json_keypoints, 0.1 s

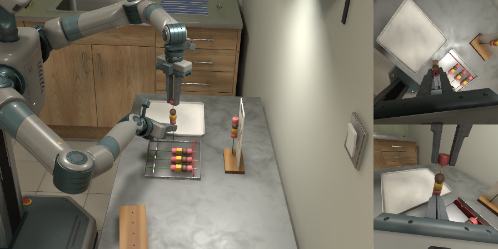R 639 -26 60, 54 72 -44, 80 -60 0, 2. L 638 -28 178, -1 -1 -100, 80 -60 0, 21. Base. Camera 695 -1573 1005, 0 86 -51, 100 2 3
{"right": {"points": [573.8, -112.4, 112.4, 630.0, -19.6, 60.1, 647.3, -32.6, 60.1]}, "left": {"points": [638.9, -27.4, 298.4, 654.4, -40.5, 178.4, 621.3, -15.6, 178.5]}, "base": [0.0, 0.0, 0.000]}

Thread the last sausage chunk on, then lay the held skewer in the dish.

{"right": {"points": [573.8, -111.8, 111.8, 630.7, -19.8, 58.9, 646.6, -31.8, 59.0]}, "left": {"points": [639.3, -28.1, 298.4, 660.7, -45.6, 178.3, 615.6, -11.7, 178.6]}, "base": [0.0, 0.1, 0.000]}
